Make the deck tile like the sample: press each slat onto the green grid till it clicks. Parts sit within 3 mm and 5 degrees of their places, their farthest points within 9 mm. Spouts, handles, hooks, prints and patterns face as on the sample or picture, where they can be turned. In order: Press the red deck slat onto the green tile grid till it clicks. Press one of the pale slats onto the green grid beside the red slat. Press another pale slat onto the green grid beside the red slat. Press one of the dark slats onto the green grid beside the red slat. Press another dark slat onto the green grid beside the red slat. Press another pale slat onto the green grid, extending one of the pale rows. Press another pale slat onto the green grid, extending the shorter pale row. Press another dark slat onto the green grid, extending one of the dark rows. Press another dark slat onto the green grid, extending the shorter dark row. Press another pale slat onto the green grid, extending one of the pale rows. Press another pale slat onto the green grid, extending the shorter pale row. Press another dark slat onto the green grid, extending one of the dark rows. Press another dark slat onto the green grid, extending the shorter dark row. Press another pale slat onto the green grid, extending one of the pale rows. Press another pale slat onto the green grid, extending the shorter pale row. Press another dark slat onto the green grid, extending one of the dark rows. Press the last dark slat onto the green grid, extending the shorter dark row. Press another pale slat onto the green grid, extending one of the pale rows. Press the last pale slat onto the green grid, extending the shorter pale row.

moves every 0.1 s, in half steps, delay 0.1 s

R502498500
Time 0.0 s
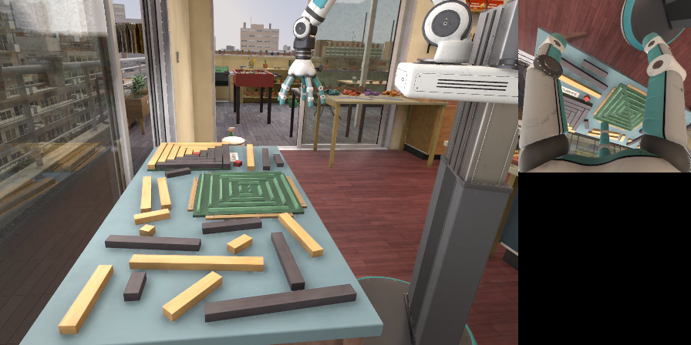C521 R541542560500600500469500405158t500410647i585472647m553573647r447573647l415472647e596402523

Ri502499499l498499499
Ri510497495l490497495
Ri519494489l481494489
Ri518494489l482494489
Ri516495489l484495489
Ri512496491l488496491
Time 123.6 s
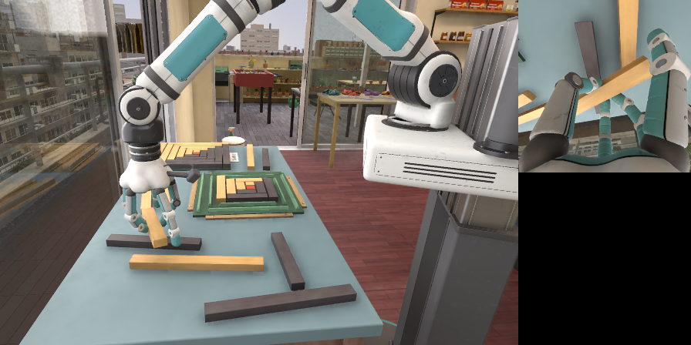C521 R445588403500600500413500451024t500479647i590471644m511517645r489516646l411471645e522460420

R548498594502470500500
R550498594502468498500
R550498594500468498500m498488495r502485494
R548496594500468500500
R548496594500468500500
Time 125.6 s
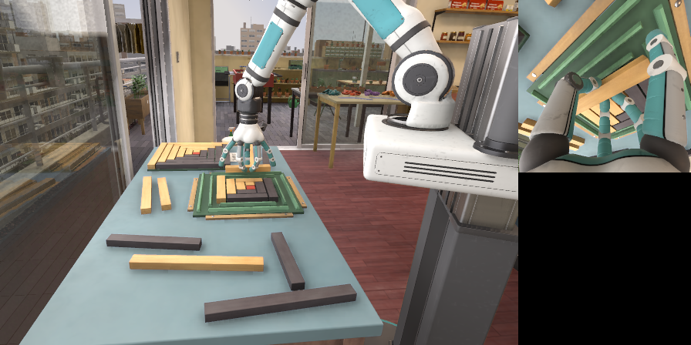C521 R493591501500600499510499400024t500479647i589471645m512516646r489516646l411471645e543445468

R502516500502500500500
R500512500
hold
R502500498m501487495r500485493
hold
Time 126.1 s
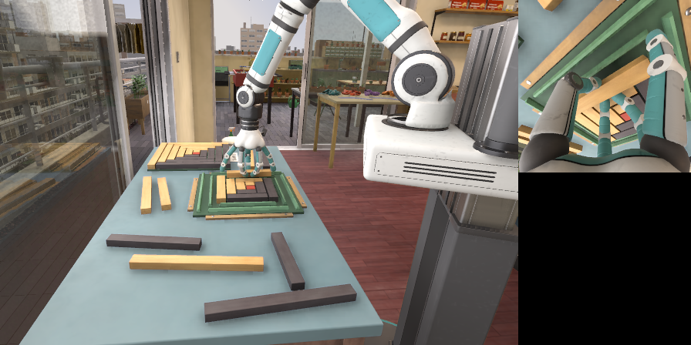C521 R493595502500600500511500401024t500479647i589471645m512516646r489516646l411471645e541448470

hold
R502498500
hold
R500502500500498500500t500510495m500494498r501493497
R499506496t500499500m500499500r500499500
R499506496m501500500r499500500
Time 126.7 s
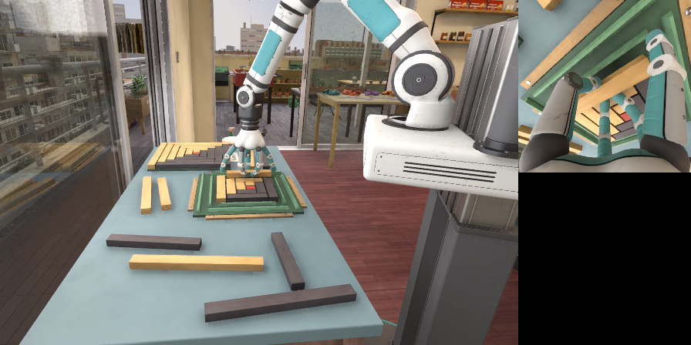C521 R493596502500600500511500401025t500478647i589471645m512516646r489516646l411471645e540449470

R500502498m501501500r499501500
Rt500501499
Rt500500499i502500499m501502500r498502500l498500499
R502498500t500497499i503499499m504505500r495506501l497499499
R501492504t500492499i513496493m507510501r491511501l487496493
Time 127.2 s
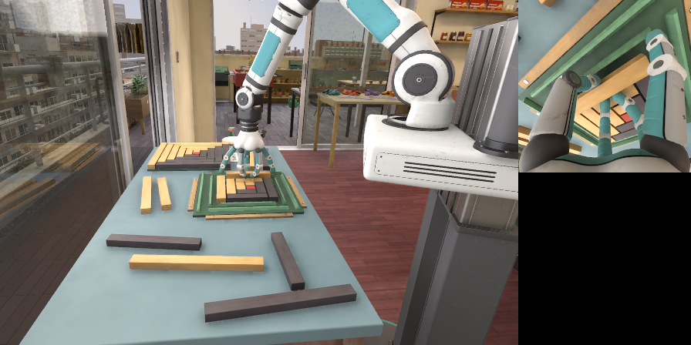C521 R493596501500600500512500401027t500475647i590471645m513516646r489516646l411471645e540449470

R501488515t500490500i513496492m508511501r489514501l484495491
R500492531t500494500i510496493m505507501r494508500l485495490
R499498535i510496491m502503500r498502500l489496491
R499502526i511496490l495498496
R499508516i509497492l497499498
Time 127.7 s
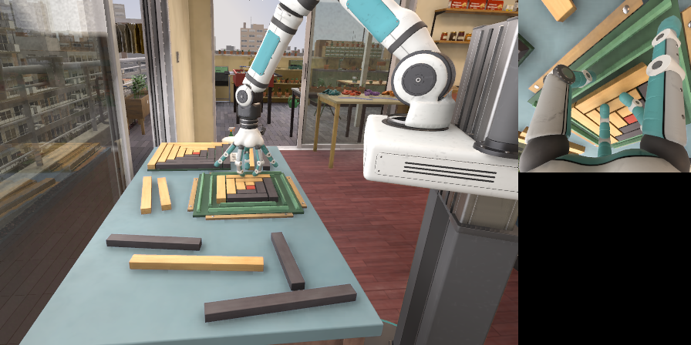C521 R493595506500600500512500401053t500466647i603466638m520527647r479529646l393465634e541450472

R503518507i508498493l496499496
R502528500i507498494l497499497
R502544500i504499496l496499496
R504550501i503499497m499501502r500500502l496499496
R504548503i501500499m498502504
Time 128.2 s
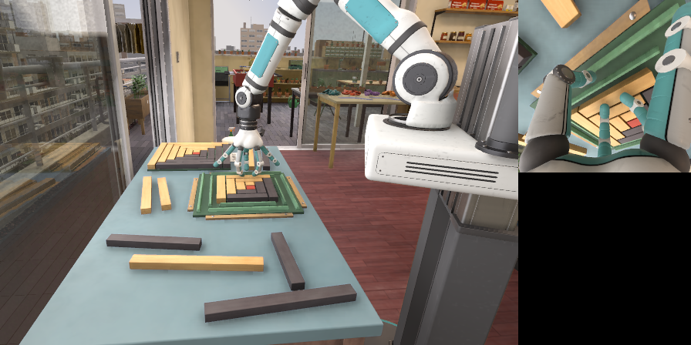C521 R492597508500600498512498401052t500466647i612464630m522526644r480527644l391464632e539452475

Rr500502505
Rm497504506
Rm497504507r499503506
R505542505m496505507r499503506
R505534505r499504506
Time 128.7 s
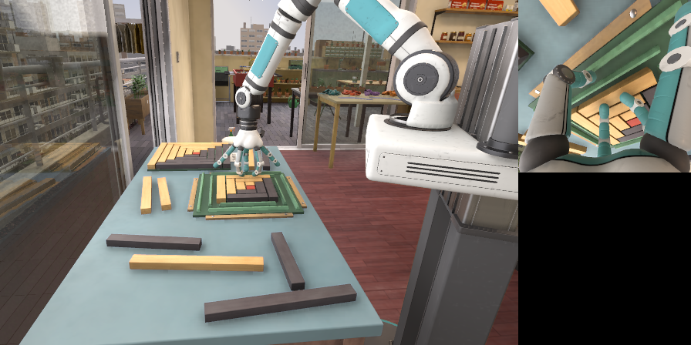C521 R492597508500600496512496401050t500466647i613464629m522525644r480526644l391465632e539453475

R504522503m496506506r499504506
R504506503m497506505r499504505
R505490495
R505474485506504501500
R509464465504512501500m500501499r500501499
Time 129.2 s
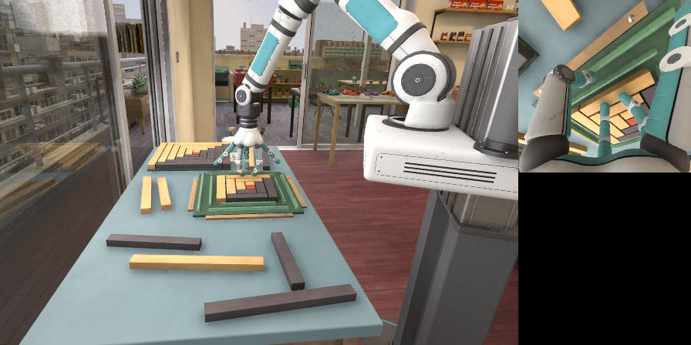C521 R492595508500600498511498401054t500466647i613464629m518530650r480529650l391465632e541451474

R515468440504524501500m502497497r501498497
R519480418502532500500m502496496r501498496
R520492404500534500500
R521498400500536500500m501499499
R521500400500538500500r499500500
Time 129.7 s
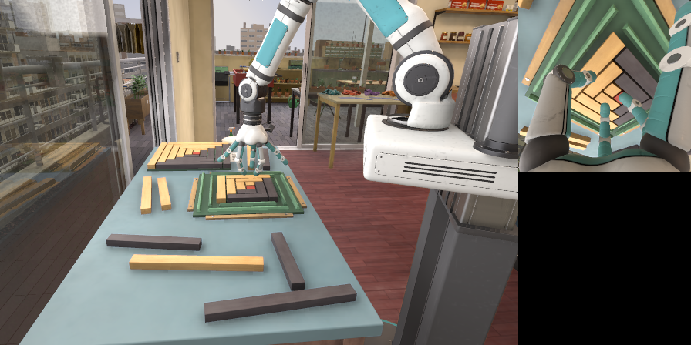C521 R496589491500600500489500401052t500466647i613464629m519528647r481528647l391465632e545442463

R520500402498538500500
R523500401498538500500
R523498401498538500500
R522498403498538500500
R520500402498538502500
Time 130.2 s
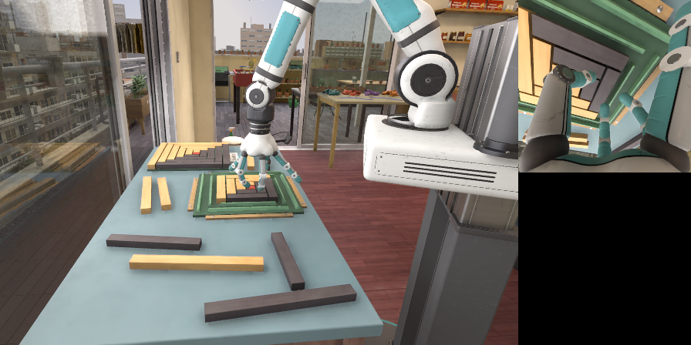C521 R502589463500600500454500411052t500466647i613464629m520527646r480528647l391465632e547436449

R520500402498538502500
R520498402498538500500
R523498401498538500500
R523498401498538500500
R520500402498538500500
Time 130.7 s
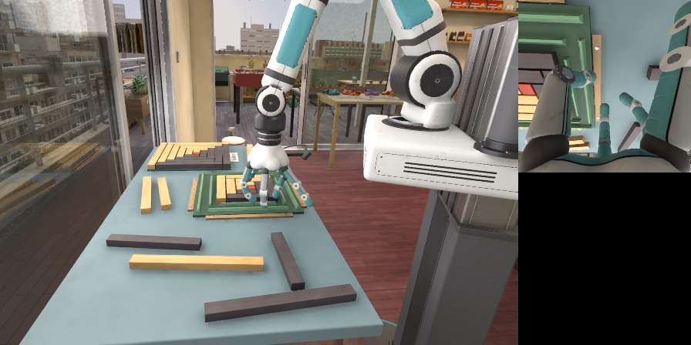C521 R507589435500600500426500433052t500466647i613464629m520527646r480528647l391465632e550434435

R520500402498538500500
R520500402498538502500
R520500402498536502500
R520502404498536500500
R517506418498532500500
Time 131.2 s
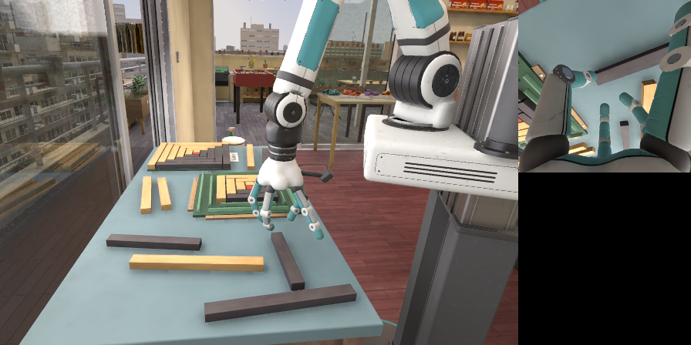C521 R513589408499600501407500463052t500466647i613464629m520527646r480528647l391465632e552434422

R513514437498524500500
R508518461498516500500
R505520485
R500516498
R500512500
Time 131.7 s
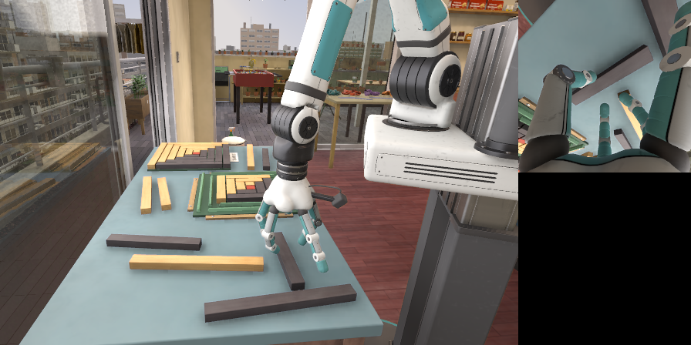C521 R516594393500600501402500482052t500466647i613464629m520527646r480528647l391465632e550437412

R500506500
hold
R502500502
hold
hold
R502514502t500503500m498497500r502497500
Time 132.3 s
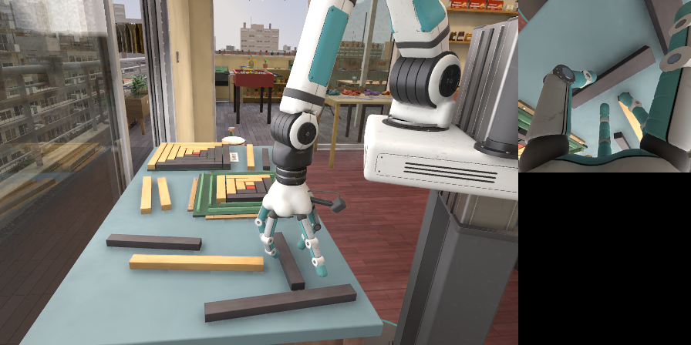C521 R516596393500600500402500482052t500466647i613464629m520527646r480528647l391465632e549438411

R502528502500502500500t500507500m496495500r504494500
R502528502t500510500m494492500r506492500
R502520502t500511500m493491500r507491500
R502510502t500504500m498497500r502497500
Rt500505498i498500501m497496498r503495498l498499498
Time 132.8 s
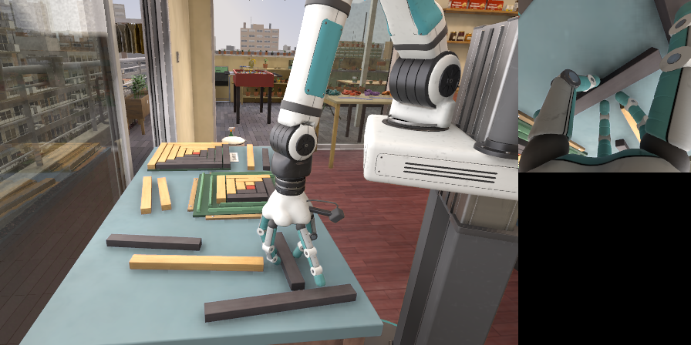C521 R516601394500600500401500483034t500476647i613464629m515520647r485521647l391465632e544442409

Rt500509494i494502505m495493495r505492495l501500500
Rt500515492i494502505m492489493r508488493l503501503
Ri494502505l505501504
R502498500i494502505m495490495l504501503
R502496500i494502505l504501503
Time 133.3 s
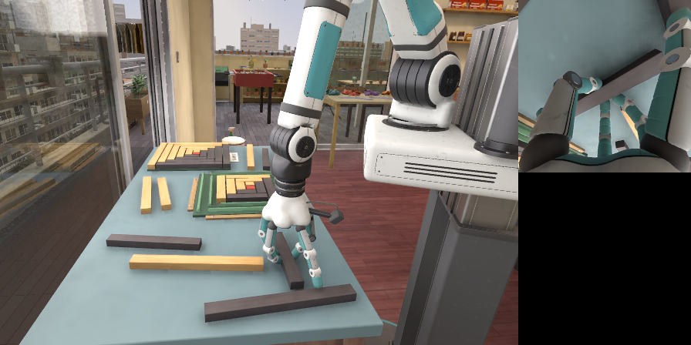C521 R516602394500600500401500483025t500479645i607465634m511517645r489517645l395466636e544442409

R502492500i494502504m497490496r504490495l504501503
R502478502i494502504l504501503
R502464502i493502504l502501501
R501456506500498500500i493502504m497490495
R500454512500492500500i493502504
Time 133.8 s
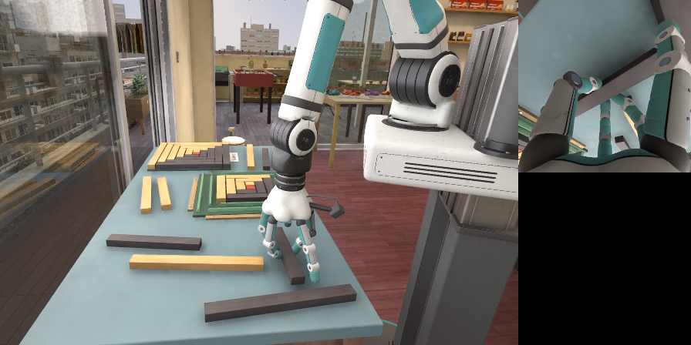C521 R516596394500600500402500483025t500479645i597469641m511517645r489517645l402468641e549438412

R493458525500482500500i494502503r503489495
R488466538500474500500
R486480548500468500500
R485492552500464500500
R483498554500462500500i499500501m498490495
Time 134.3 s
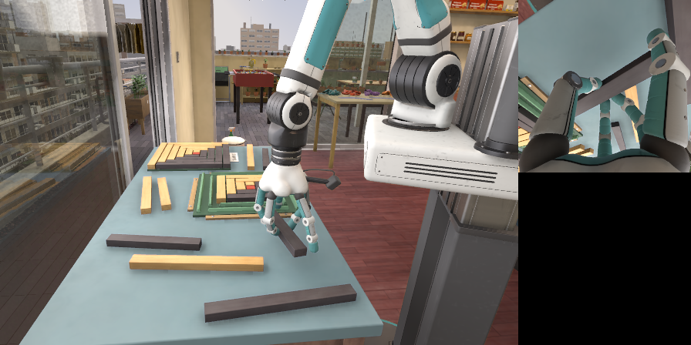C521 R513588401500600500407500464025t500479645i590471645m511517645r489517645l405469643e554433419

R483498554500462500500
R485498554502462500500
R485498554502462500500
R483498554500462500500t500514492m499490495r502489495
R483500554500462500500
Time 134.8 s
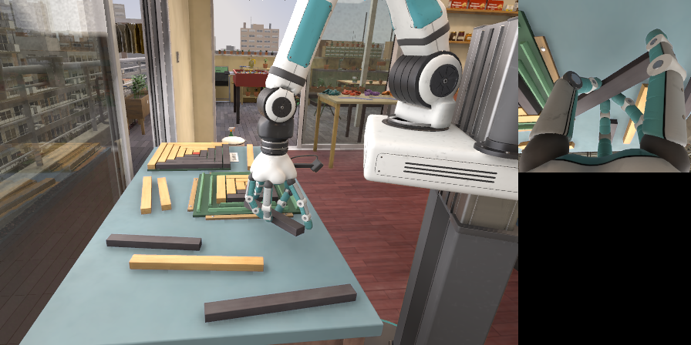C521 R508588416500600500425500434025t500479646i589471645m511517645r489517645l405469643e551433426

R485500554502462502500
R485498554502462502500
R485496554502462500500
R485498554500464500500
R485498554500464500500
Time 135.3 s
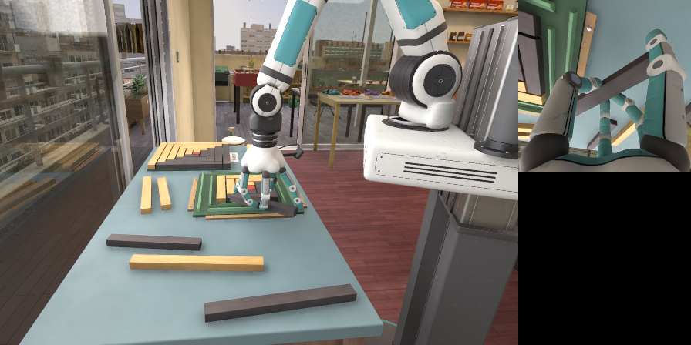C521 R503588431500600500454500411025t500479645i589471645m511516644r489517645l405469643e549434433

R485498554502462500500m499489496r501488495
R483498552502462500500
R485500552500462500500
R485502554500462500500
R487504550502464500500
